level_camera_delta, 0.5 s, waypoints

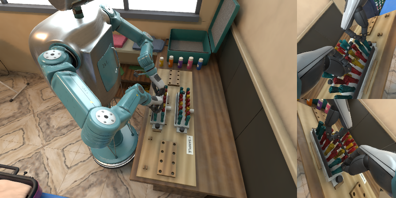R 33 694 540, 2 100 0, 94 -2 35, 0, tips 13 43 123, 22 50 125, 4 49 125. L 53 694 662, 1 100 -1, -77 1 63, 0, tips 14 -43 123, 21 -50 125, 4 -49 124. Base. Camera 1628, -1 74 67, 100 1 0

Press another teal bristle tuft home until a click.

R504491520500500502500t503508498i499494498m500498499 L504491523501500501500t503492498i499507497m500502499 B500500500
